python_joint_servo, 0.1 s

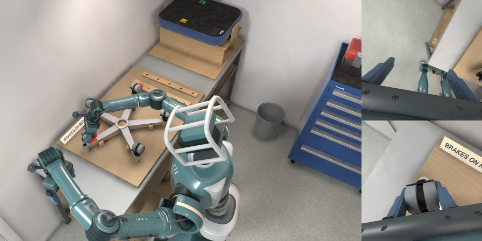R joints 88 23 -88 58 -92 64 0, 671 -121 157, 34 25 -91, 57 -82 -1, 52. L joints 132 37 -119 75 -59 98 -148, 508 261 368, 0 0 -100, 0 -100 0, 110. Torso joints 324. Base. Camera -53 697 1476, 17 -63 -76, -95 -31 5
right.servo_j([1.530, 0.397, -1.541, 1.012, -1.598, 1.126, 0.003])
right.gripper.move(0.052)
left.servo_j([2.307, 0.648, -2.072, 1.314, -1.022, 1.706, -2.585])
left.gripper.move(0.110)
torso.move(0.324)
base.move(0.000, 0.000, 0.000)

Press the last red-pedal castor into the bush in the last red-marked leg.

right.servo_j([1.520, 0.376, -1.541, 0.980, -1.601, 1.114, -0.010])
right.gripper.move(0.042)
